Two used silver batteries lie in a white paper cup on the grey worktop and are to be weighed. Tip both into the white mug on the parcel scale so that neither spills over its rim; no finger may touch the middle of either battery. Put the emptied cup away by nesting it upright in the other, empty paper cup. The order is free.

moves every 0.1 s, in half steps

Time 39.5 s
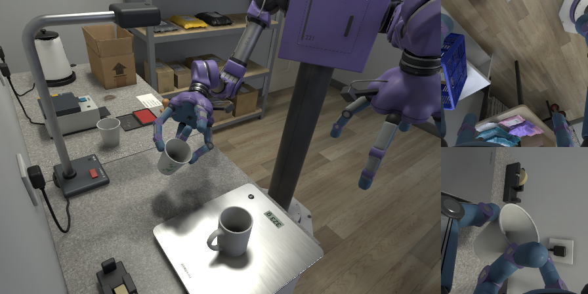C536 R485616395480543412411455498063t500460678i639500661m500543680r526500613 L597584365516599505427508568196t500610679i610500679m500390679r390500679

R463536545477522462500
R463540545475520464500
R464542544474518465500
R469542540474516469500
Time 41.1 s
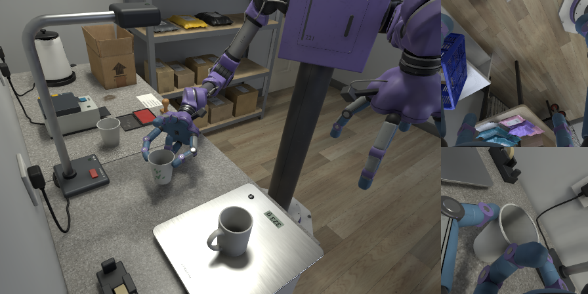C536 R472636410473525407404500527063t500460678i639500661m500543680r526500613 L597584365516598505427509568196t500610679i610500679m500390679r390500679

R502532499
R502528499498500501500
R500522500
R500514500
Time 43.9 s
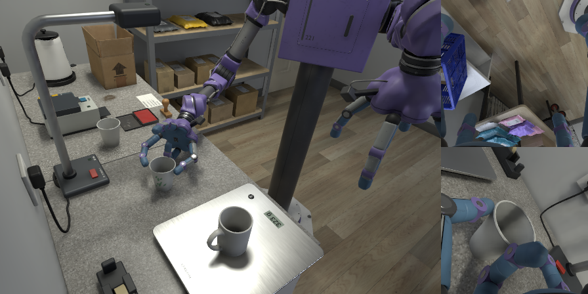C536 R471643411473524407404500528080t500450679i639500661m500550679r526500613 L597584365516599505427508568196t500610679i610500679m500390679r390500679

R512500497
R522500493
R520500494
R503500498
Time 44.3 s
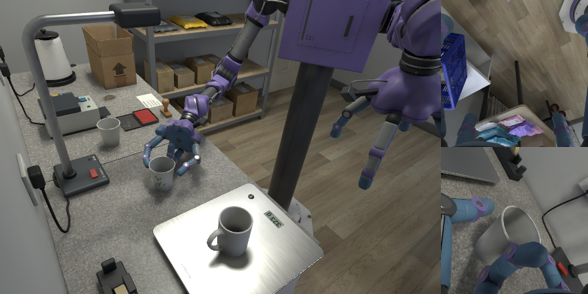C536 R474643409473524407404500528080t500450679i639500661m500550679r526500613 L597584365516598505427509568196t500610679i610500679m500390679r390500679

R488500503
R478500507
R480500506
R497500502
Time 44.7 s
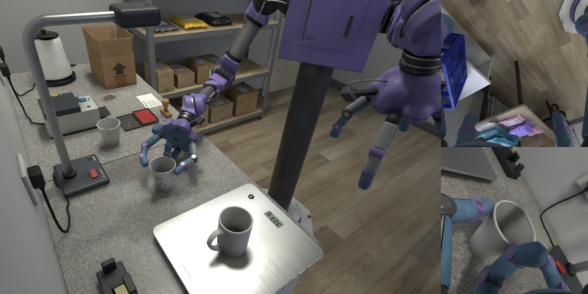C536 R471643410473524407404500528080t500450679i639500661m500550679r526500613 L597584365516599505427508568196t500610679i610500679m500390679r390500679

R512500497
R522500493
R520500494
R504500499
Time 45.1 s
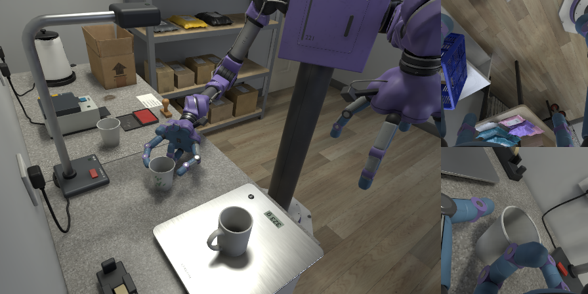C536 R474643409473524407404500528080t500450679i639500661m500550679r526500613 L597584365516598505427509568196t500610679i610500679m500390679r390500679

R488500503
R477500506
R480500506
R497500502
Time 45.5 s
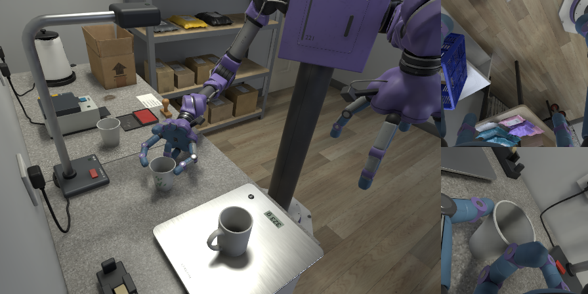C536 R471643410473524407404500528080t500450679i639500661m500550679r526500613 L597584365516599505427508568196t500610679i610500679m500390679r390500679

R512500497
R522500493
R520500494
R504500499
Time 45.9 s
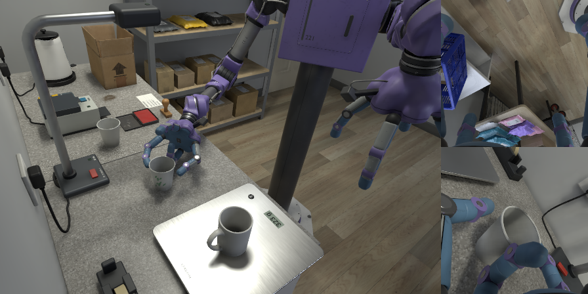C536 R474643409473524407404500528080t500450679i639500661m500550679r526500613 L597584365516598505427509568196t500610679i610500679m500390679r390500679

R488500503
R478502507
R480500506
R496500501
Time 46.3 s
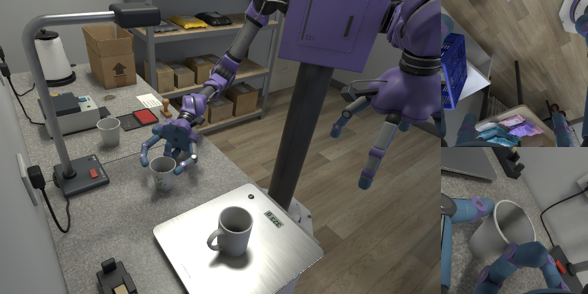C536 R471643411473524407404500528080t500450679i639500661m500550679r526500613 L597584365516599505427508568196t500610679i610500679m500390679r390500679

R512500497
R522500493
R520500494
R504500499
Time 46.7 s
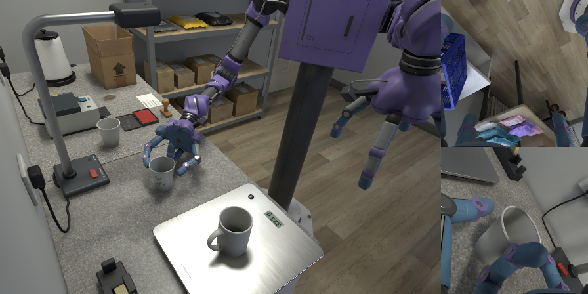C536 R474643409473524407404500528080t500450679i639500661m500550679r526500613 L597584365516598505427509568196t500610679i610500679m500390679r390500679

R491500504
R488500503
hold
hold
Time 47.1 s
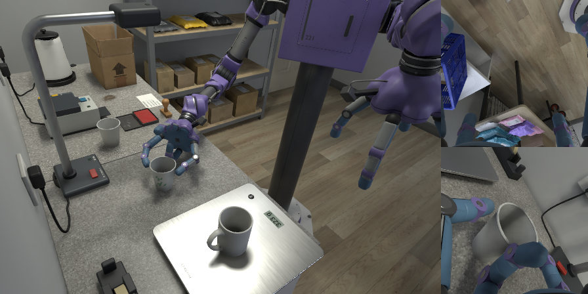C536 R473643410473524407404500528080t500450679i639500661m500550679r526500613 L597584365516599505427509568196t500610679i610500679m500390679r390500679

hold
Rt500510500m500492500
hold
Rt500509500m500492500
Rm500495500
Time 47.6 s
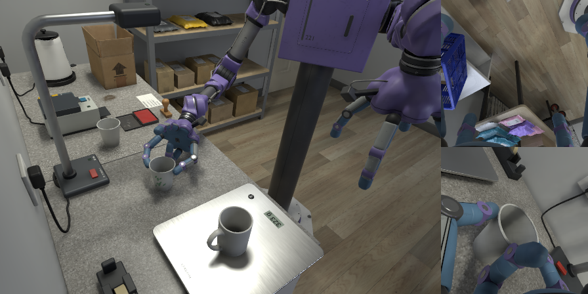C536 R473643410473524407404500528066t500458679i639500661m500544680r526500613 L597584365516599505427509568196t500610679i610500679m500390679r390500679

Rt500504500m500492499
Rt500505499m500489497
Rt500507499m500488497
Rt500509498m500487496
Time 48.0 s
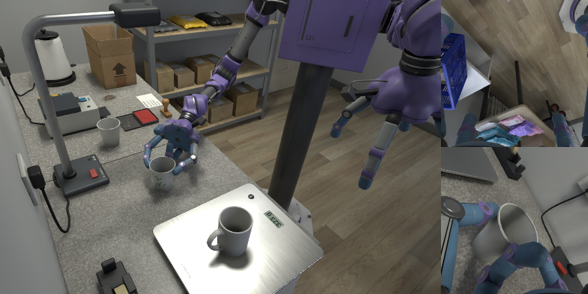C536 R473643410473524407404500528064t500459680i639500661m500542680r526500613 L597584365516599505427509568196t500610679i610500679m500390679r390500679

Rt500510497
Rt500511495
hold
hold
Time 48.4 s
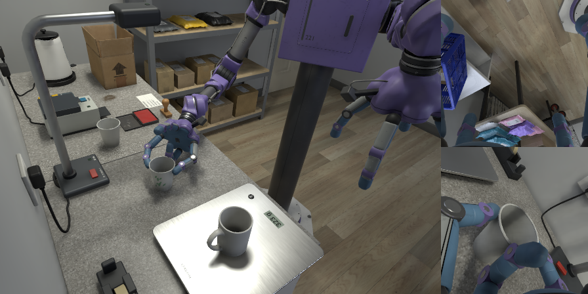C536 R473643410473524407404500528063t500460679i639500661m500543680r526500613 L597584365516599505427509568196t500610679i610500679m500390679r390500679

hold
R504478499500496500500
R512454497502492499500
R524442489503482501500
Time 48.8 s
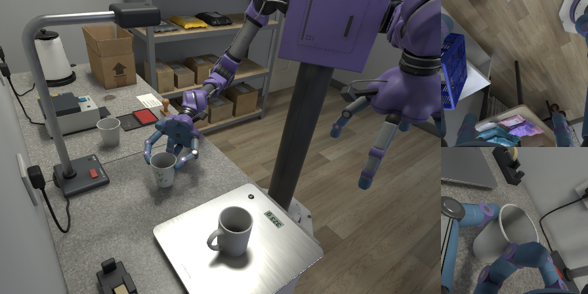C536 R474637409477525406403500524063t500460679i639500661m500543680r526500613 L597584365516599505427508568196t500610679i610500679m500390679r390500679

R534444479504472502500
R539452471506466508500
R540460466510466515500
R537468463512468521500
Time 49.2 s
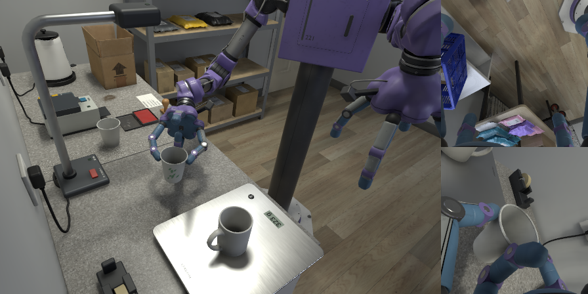C536 R483628403496529404400491501063t500460679i639500661m500543680r526500613 L597584365517598505427509568196t500610679i610500679m500390679r390500679

R537474458510468522500
R535478455510470522500
R535480452510470525500
R535482448508472526500
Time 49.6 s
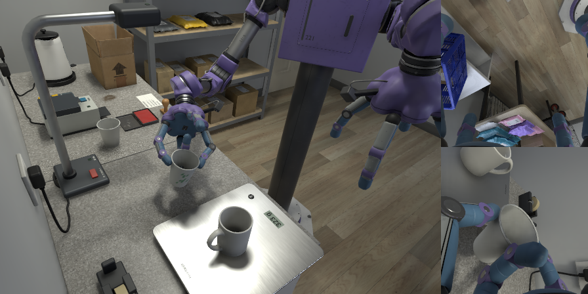C536 R490624395509535407405477482063t500461679i639500661m500543680r526500613 L597584365517598505427509568196t500610679i610500679m500390679r390500679

R535484445506474527500
R536484442505474528500
R534484440506476530500
R534486436504478531500
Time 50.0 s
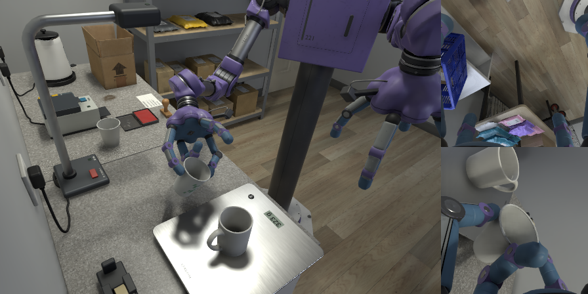C536 R499620381519543411419456462062t500461679i639500661m500543680r526500613 L597584365517598505427509568196t500610679i610500679m500390679r390500679

R532488433501478530500
R532488430500480532500
R529488429498482533500
R530488427498484536500
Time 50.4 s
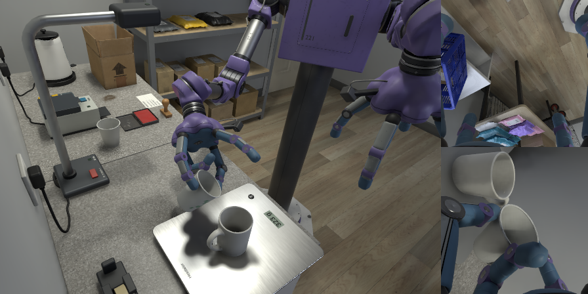C536 R505618367522547414438439451062t500461679i639500661m500543680r526500613 L597584365517598505427509568196t500610679i610500679m500390679r390500679

R527490429496486534500
R524490435497490531500
R517492447496494527500
R509494470497496517500
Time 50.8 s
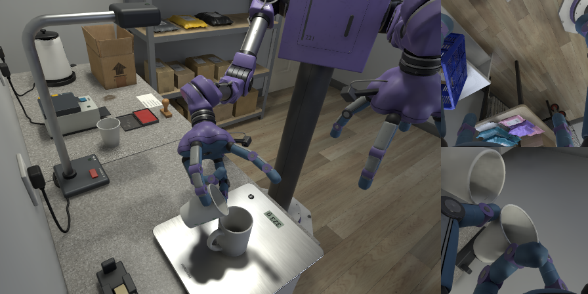C536 R510616354518549415456426449062t500461678i639500661m500543680r526500613 L597584365516598505427509568196t500610679i610500679m500390679r390500679

R502498489
hold
hold
hold
R501502502498502508500
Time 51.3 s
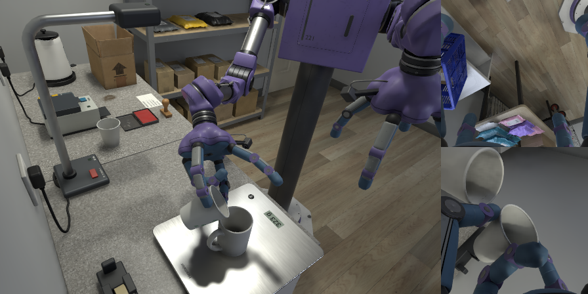C536 R510616353518549414457426449062t500461678i639500661m500543680r526500613 L597584365516599505427509568196t500610679i610500679m500390679r390500679

R504502502495502521500
R511502502494500531500
R514502503493500536500
R516502502493502536500
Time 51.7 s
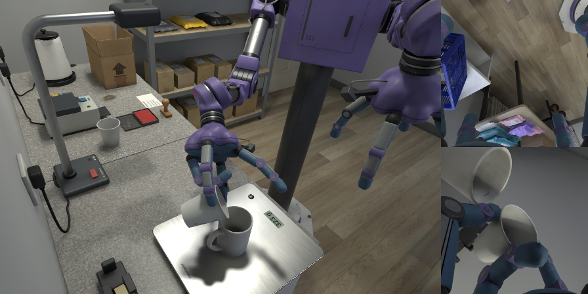C536 R511617354508548412473417452062t500461678i639500661m500542680r526500613 L597584365516598505427508568196t500610679i610500679m500390679r390500679

R514504503493502536500
R511500502494502533500
R511502502496502529500
R511500502496500527500
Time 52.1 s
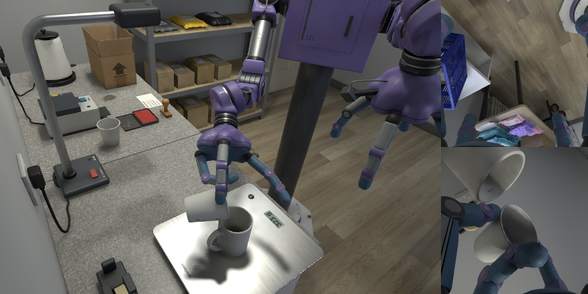C536 R513617354496544410493410456061t500461678i639500661m500542680r526500613 L597584365516598505427509568196t500610679i610500679m500390679r390500679

R511502502495500525500
R508500502495500525500
R510500500495502525500
R510502500495500525500
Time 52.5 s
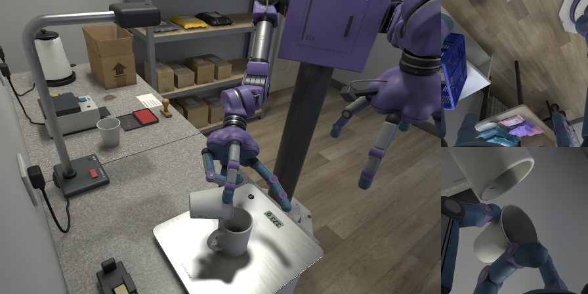C536 R515617355488540409510409459061t500461678i639500661m500542680r526500613 L597584365516598505427509568196t500610679i610500679m500390679r390500679

R511502502495500525500
R508504502496498527500
R508504502495496528500
R507504500493494529500
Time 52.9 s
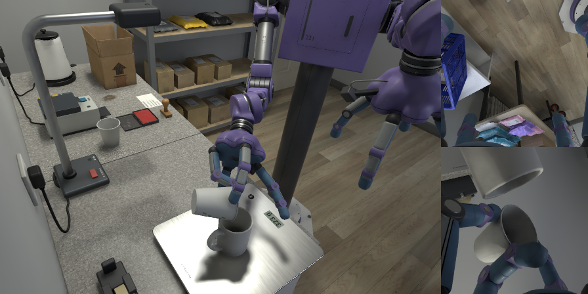C536 R517617355483534408528412462061t500462678i639500661m500542680r526500613 L597584365516598505427509568196t500610679i610500679m500390679r390500679

R507506500491490530500
R504508499491488533500
R503510501492488534500
R504512499490486536500
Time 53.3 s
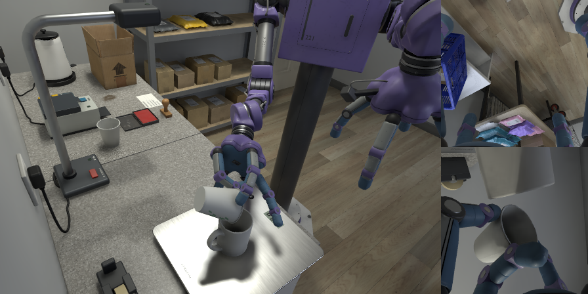C536 R518618355483526405548418469060t500462678i639500661m500541680r526500613 L597584365516598505427509568196t500610679i610500679m500390679r390500679

R504510499488486535500
R503512501488488535500
R504512502489490534500
R504506502489494529500
